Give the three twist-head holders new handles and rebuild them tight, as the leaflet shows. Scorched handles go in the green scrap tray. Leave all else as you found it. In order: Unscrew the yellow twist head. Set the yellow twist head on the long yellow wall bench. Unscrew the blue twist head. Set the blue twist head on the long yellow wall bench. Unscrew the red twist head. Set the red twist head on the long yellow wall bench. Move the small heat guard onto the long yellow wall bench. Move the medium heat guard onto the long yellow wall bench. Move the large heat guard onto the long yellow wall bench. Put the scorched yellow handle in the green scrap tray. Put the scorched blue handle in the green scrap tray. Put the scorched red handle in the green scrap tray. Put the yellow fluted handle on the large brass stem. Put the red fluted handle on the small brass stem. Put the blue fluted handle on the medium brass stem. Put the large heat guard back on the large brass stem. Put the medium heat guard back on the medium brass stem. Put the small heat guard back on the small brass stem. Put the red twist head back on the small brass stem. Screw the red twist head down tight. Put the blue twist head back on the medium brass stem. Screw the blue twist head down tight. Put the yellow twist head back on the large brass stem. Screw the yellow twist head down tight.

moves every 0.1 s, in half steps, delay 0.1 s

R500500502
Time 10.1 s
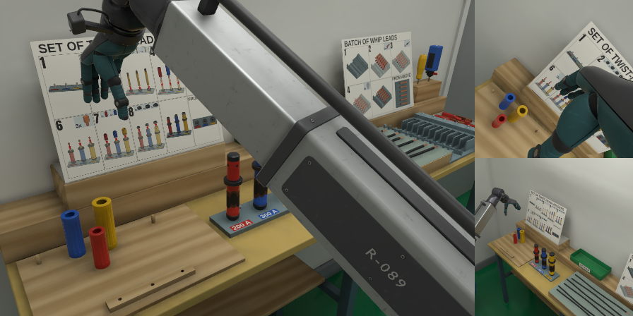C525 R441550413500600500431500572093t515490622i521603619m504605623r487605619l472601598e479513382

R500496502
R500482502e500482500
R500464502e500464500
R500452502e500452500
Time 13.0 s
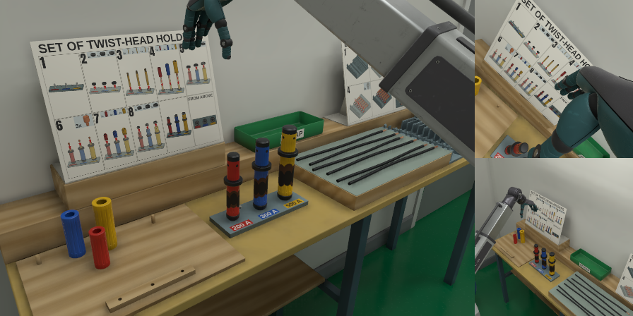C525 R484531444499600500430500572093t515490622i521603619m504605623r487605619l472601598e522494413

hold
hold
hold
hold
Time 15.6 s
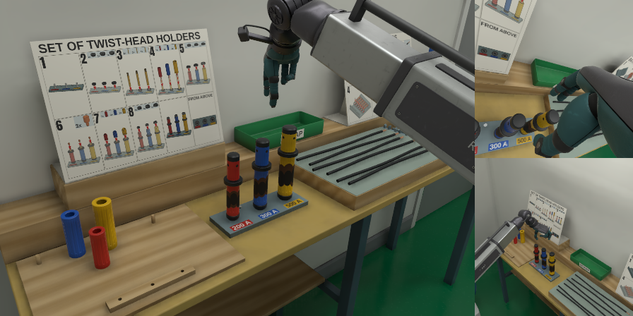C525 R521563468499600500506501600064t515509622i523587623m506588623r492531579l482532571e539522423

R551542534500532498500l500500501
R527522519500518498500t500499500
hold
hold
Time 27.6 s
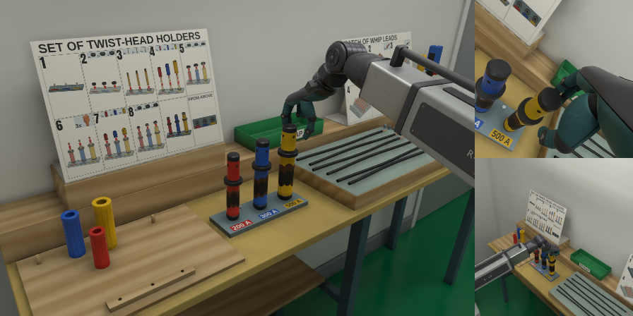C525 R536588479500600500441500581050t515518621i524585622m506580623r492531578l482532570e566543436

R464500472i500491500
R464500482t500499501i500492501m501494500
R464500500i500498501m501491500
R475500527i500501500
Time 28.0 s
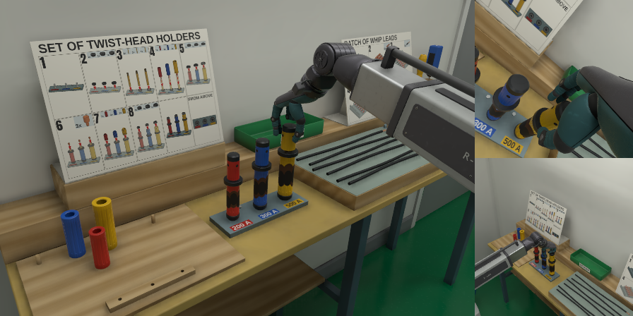C525 R529588475500600500441500581045t515517622i524576623m506578623r492531578l482532570e560543434

R490502548m500499500
R510502545m500501500
R524500531i500501500m500502500
R532500526t497503499
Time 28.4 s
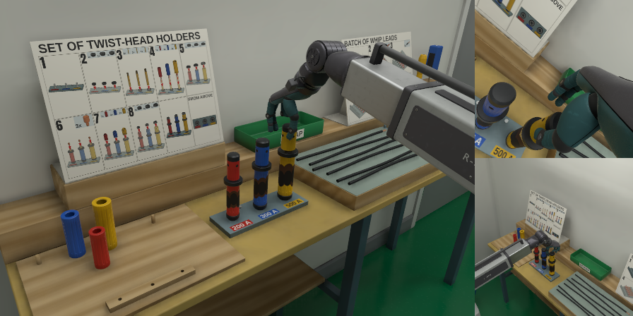C525 R529588482500600499441501581049t520513623i524577623m506577623r492531578l482532570e559543441

R535500524t493506499
R544500511t492509498
R545500490t493510498
R529500474t499504500
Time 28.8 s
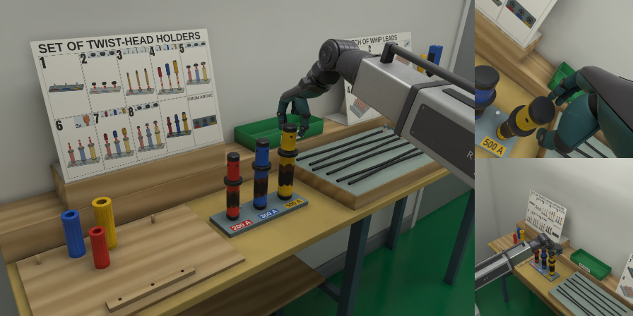C525 R538588484500600500441500581045t513518621i524578623m506578623r492531578l482532570e567543442

R506500469t501499501
R482500470
R468500472
R462500470t501499500i501493500
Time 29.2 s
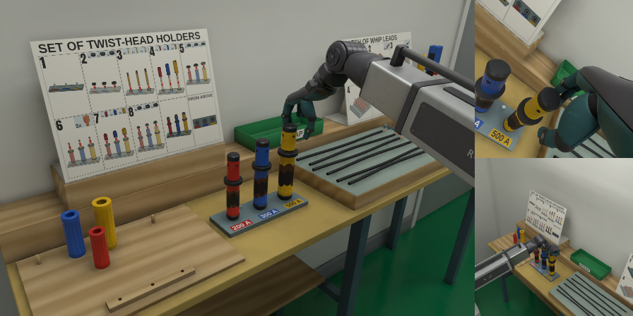C525 R537588479500600500441500581049t514518622i523585623m506578623r492531578l482532570e568543438

R464500472i501490500
R464502482i500492500m501494499
R466502500i500498500m501491499
R475500527i500502500
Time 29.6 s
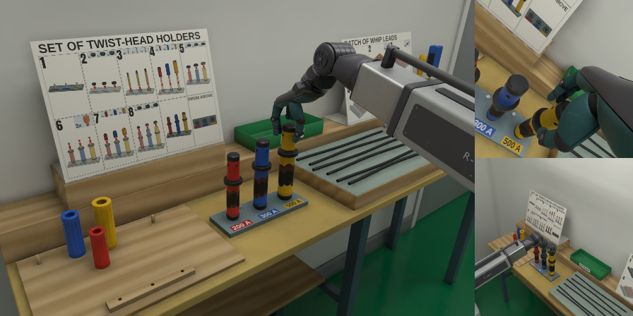C525 R529588475500600500441500581046t515517622i524575623m506580623r492531578l482532570e561543434

R490500548m500499500
R510500545m500501500
R524500531m500502500
R531500524
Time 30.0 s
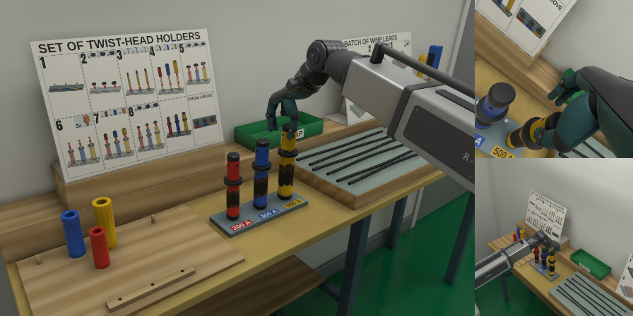C525 R529587482500600499441501581049t520513623i524578623m507577623r492531578l482532570e559543441

R535500524t492506499
R542502511t491509498
R546502494t493510498
R533500488t499503499
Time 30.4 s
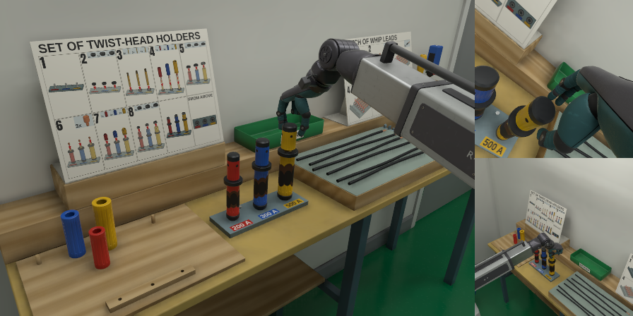C525 R536588485500600500441500581046t513517622i524578623m507578623r492531578l482532570e565543443

Rt502499500
Rt503498501
Rt502498501
R498500498
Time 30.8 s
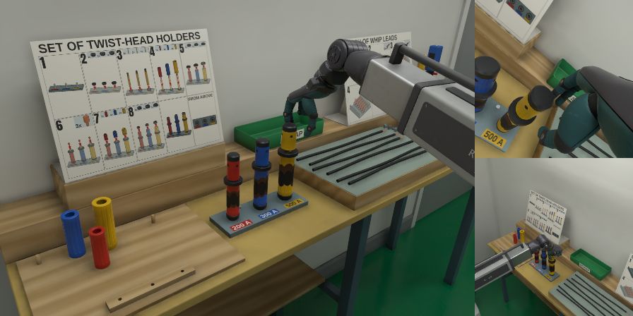C525 R539587484500600500441500581045t515518622i524578623m507578623r492531578l482532570e569543442

R496500486
R493500475
R480500470
R468500472500500500500
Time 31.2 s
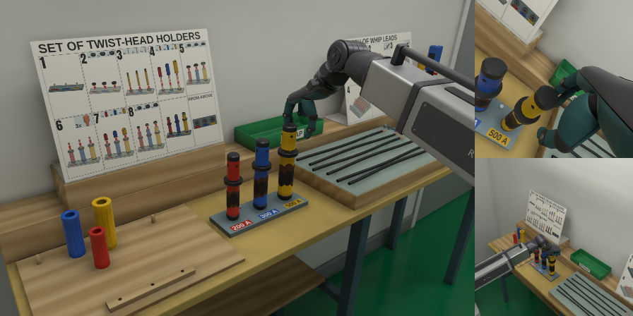C525 R539587480500600500441500581048t515517622i523583623m507578623r492531578l482532570e568543439

R464500470i500493500
R464500472i500491500
R464502482i499492500m501493499
R466502500i500498500m500491499
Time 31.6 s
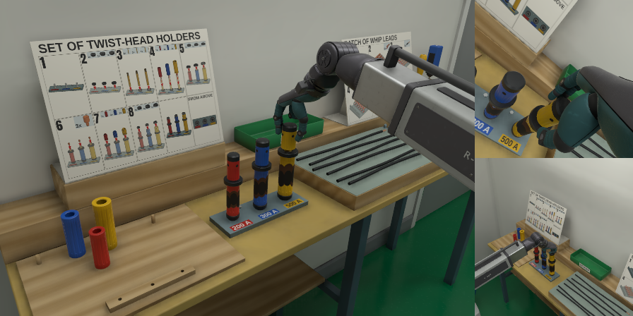C525 R531587475500600500441500581049t515517622i524577623m506584623r492531578l482532570e563543434

R477500529i500501500
R490500548i500503500m500499500
R508500545i500502500m500501500
R524500531m500502500
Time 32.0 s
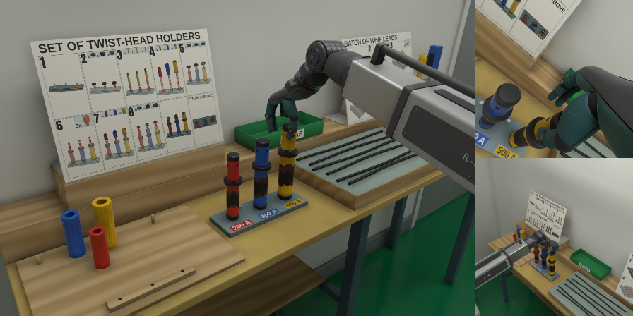C525 R527587481500600500441500581046t516516622i524578623m506576623r492531578l482532570e558543438

R533500526
R535500524t492506499
R542502511t491508498
R545502490t493510498
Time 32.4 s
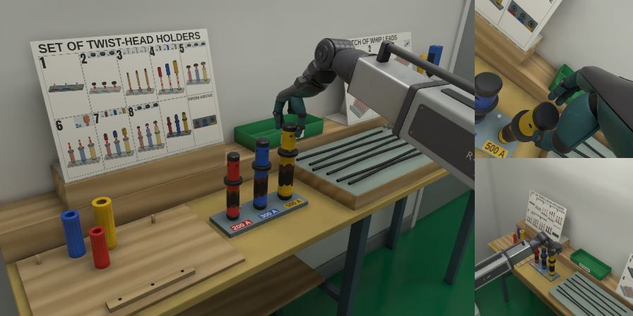C525 R534587485500600500441500581050t516513623i524578623m506578623r492531578l482532570e563543443

R529500474t498504499
R506498469t502499500
R482500470
R468502472t502498501
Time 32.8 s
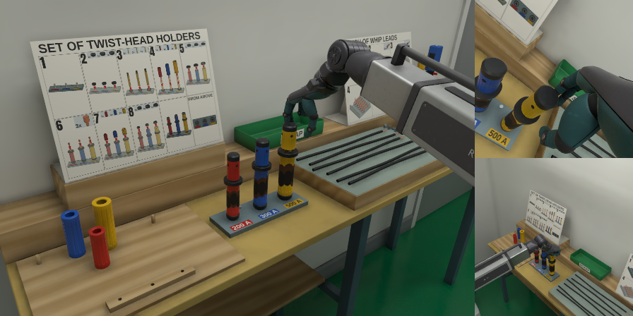C525 R539587481500600500441500581047t514518621i523582623m506578623r492531578l482532570e568543439

R462500470i501493500
R464500472i501491500
R464500482i500492500m501494500
R466502500i500498500m501491499
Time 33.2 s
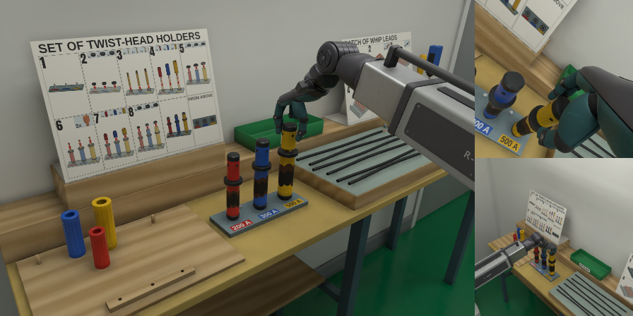C525 R530587475500600500441500581047t515517622i524576623m506582623r492531578l482532570e561543433

R477502527i500501500
R490500548m500499500
R508500545i500502500m500501500
R524500531
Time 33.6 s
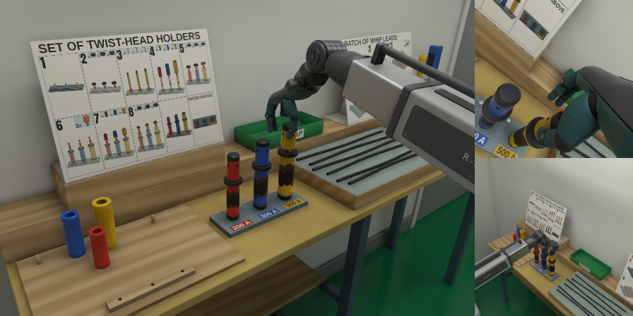C525 R527587481500600500441500581046t516516622i524577623m506577623r492531578l482532570e558543438

R532500526m500501500
R535500526t493505499
R542502511t491508498
R545502490t493510498
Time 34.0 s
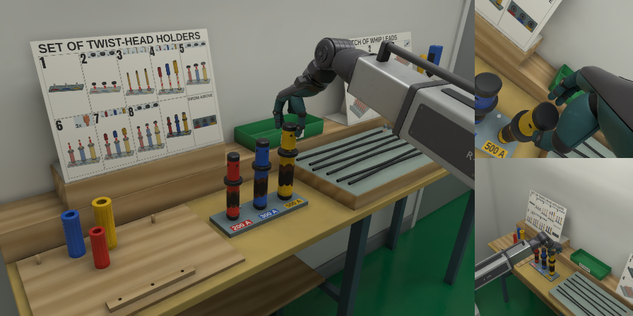C525 R534587485500600500441500581050t517513623i524578623m506578623r492531578l482532570e563543443

R529500474t498504499
R506500467t502500500
R482500470t502498501
R468500472t502498501
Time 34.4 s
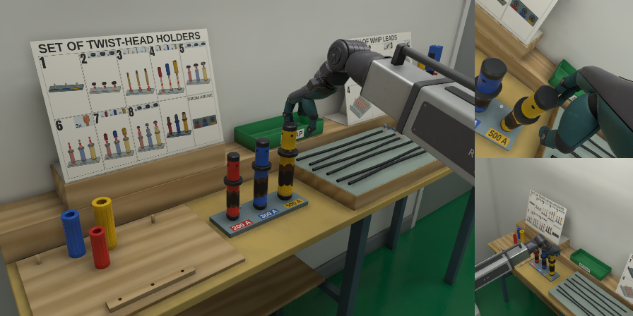C525 R538587480500600500441499581048t514518621i523584622m506578623r492531578l482532570e567543437

R464500470i501493500
R465500474i500494500
R464502486
R464502502i500500501m500495500
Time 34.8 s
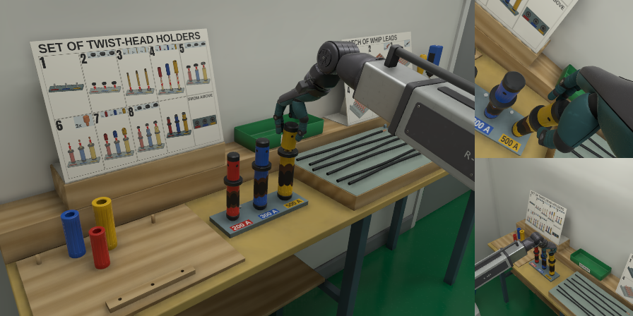C525 R531587475500600500441500581047t515517622i524577623m506581623r492531578l482532570e563543434

R477500529i500501500
R490500548
R510500545i500501500m500501500
R524500529m500501500
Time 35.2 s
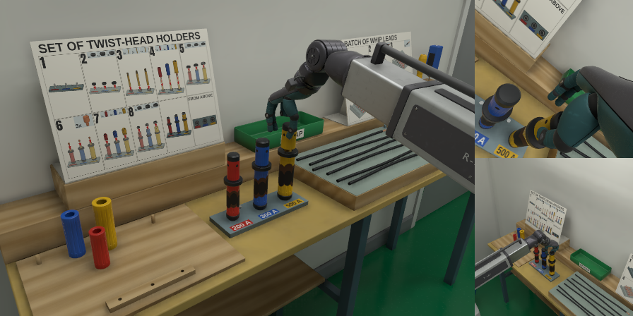C525 R527587481500600500441500581046t515517622i524577623m506577623r492531578l482532570e558543438

R527500503
R523500487
R512500486t498503500
Rt499501500
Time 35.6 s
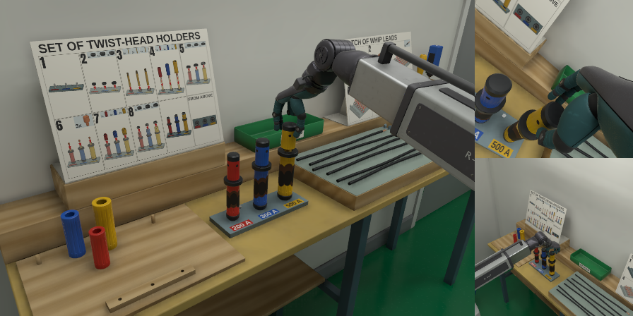C525 R532587481500600500441500581047t515516622i524578623m506578623r492531578l482532570e562543440

hold
hold
Rt500503500i500496500m500496500
Rt500505500i500495500m500494500
Ri500494500m500494500
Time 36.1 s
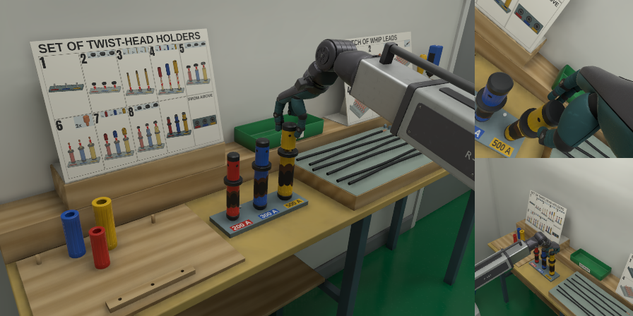C525 R533587481500600500441500581043t515518622i524576623m506576623r492531578l482532570e563543439

Rt500504500i500493500m500494500
Rt500504500i500493500m500494500
Rt500500499i500493500m500494500
Rt500502499i499496499m500498499
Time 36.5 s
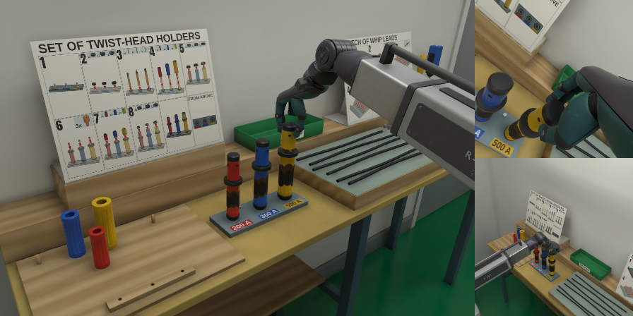C525 R533587481500600500441500581033t515521623i524569623m506570624r492531578l482532570e563543439

Rt501511497i499495499m500496498r500500498l500500499
Rt502519495i499493498m500493497r500499496l501499497
Rt502523494i499490498m500490497l502499496
R500500500500486500500t501515497i499493499m500493498r500499496l502499496
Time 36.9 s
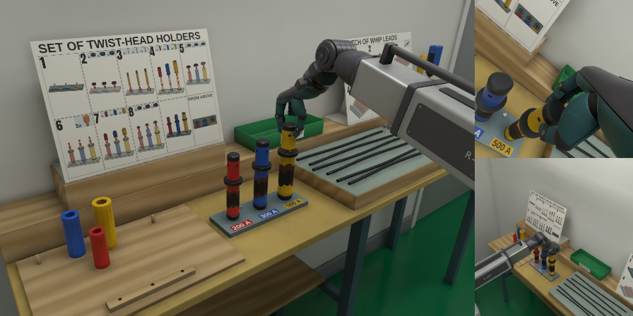C525 R532587481500600500441500581030t515523622i524567623m506569623r492531576l482532568e563543439

R500500500500460500500r500499496l502500496
R500498500498436500500r500499496l501499496
R500498500498422500500t501516495i499491498m499491497r500499496l501499496
R500498502500416500500t501518495i498490498m499490497r500499496l500499496
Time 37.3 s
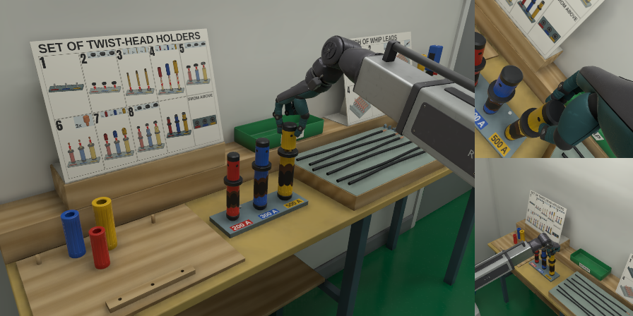C525 R533587480500600500418500557030t515523622i524568623m507569623r492529572l484531562e566542444

R500498502500414500500t501520494i498489497m499489496r500499496
R500498500498432500500r500499496
R500498502498466500500r500499496l500501499
R500498500498490500500i499490498r500500496l500501499
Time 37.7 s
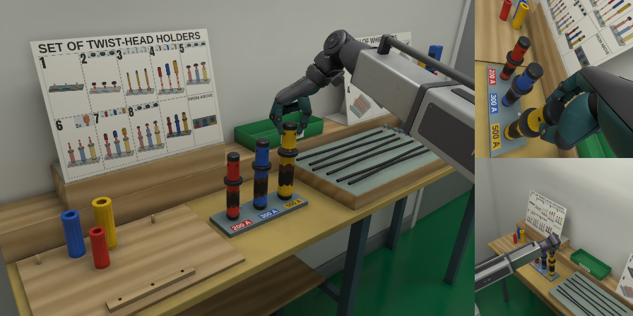C525 R533586481500600501400500508029t515523622i524567623m506569623r492528567l483530558e569542459

Rt501517495i499492498m500492497l500501499
Rt501514496i499493499m500493498r500500497
R498500502r500501497
R498496502
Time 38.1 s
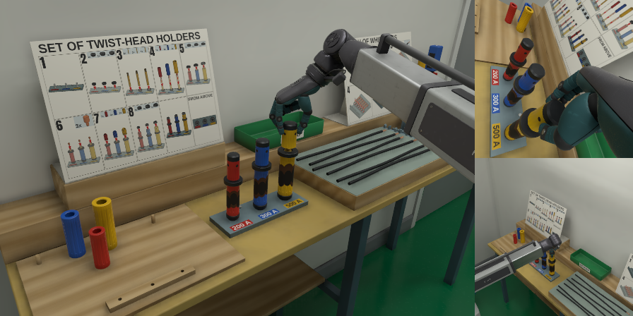C525 R533586480500600500400500507030t515523622i524567623m506569623r492528565l483531557e569542459

R498470500t500514496
R502446498
R509442489500502500500
R519462475500506500500t501516496i499491498m500491497
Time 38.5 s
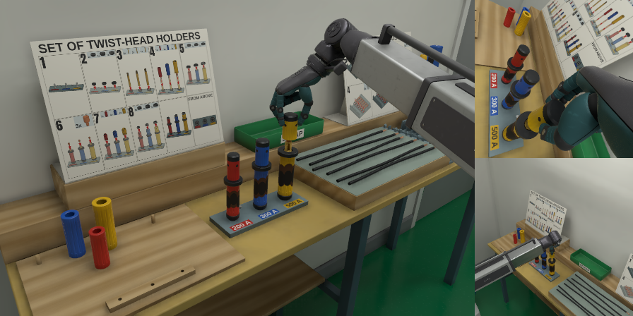C525 R533579480500600500400500507030t515523622i524567623m506569623r492529564l483531557e569537459

R534502451500512500500t501518495i499490498m500490497
R548544434500516500500t502520494m500489496
R548582432500518500500
R541604442498514500500
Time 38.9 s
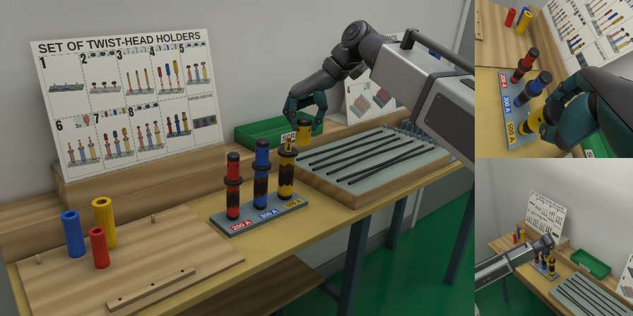C525 R542585467500600501402500518030t515523622i524567623m506569623r492529564l483531557e578541443

R529610458498510498500
R519610473500506498500
R512606484500504498500
R507600491
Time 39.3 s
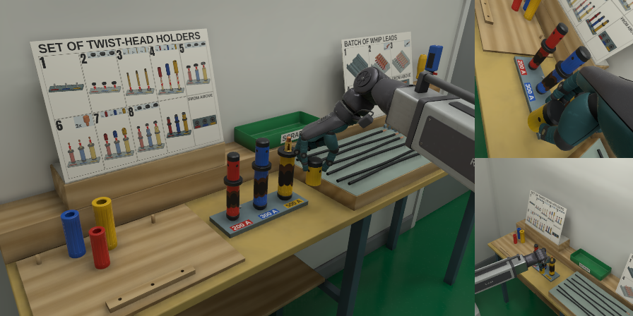C525 R547606461500600500403500523030t515523622i524567623m506569623r492529564l483531557e582556435

R503590496500502500500
R502578498
R502556498
R500534500
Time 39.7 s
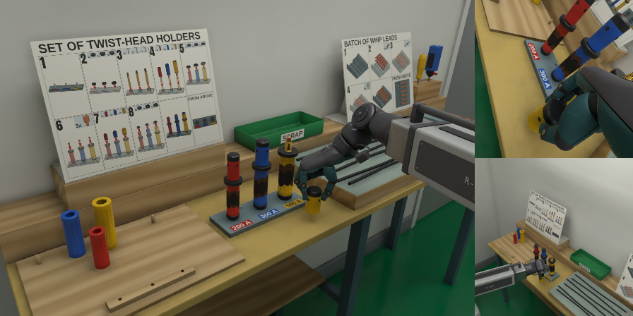C525 R548624460500600499403500525030t515523622i524567623m506569623r492529564l483531557e583572433

R498524502
R498520500
R500512500
hold
